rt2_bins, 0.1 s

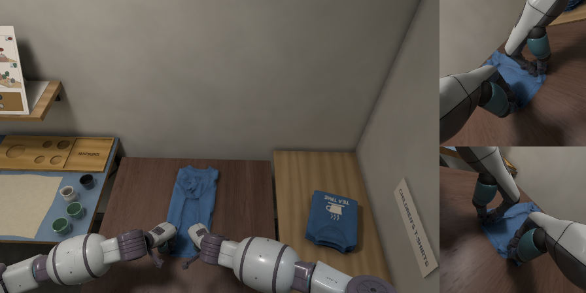R 612 14 23, 1 0 -100, 78 63 1, 0, tips 20 47 154, 30 63 155, 6 62 153. L 582 128 22, 1 0 -100, -98 20 -1, 0, tips 21 -45 154, 30 -63 155, 6 -61 153. Base. Camera 123 -239 1218, 62 21 -75, 29 -96 -2

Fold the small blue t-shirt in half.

0 129 128 133 128 128 128 254 128 128 128 128 128 128 128 128 128 128 129 132 128 128 128 255 128 128 128 128 128 128 128 128 128 128 128 128
